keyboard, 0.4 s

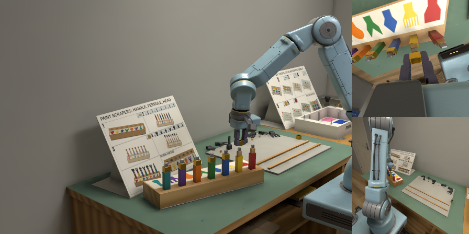R 214 506 1570, -5 100 7, 86 1 51, 20. Base. Camera 1526, 0 26 97, 100 0 0

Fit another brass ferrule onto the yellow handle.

> a1 f5 l1 x20
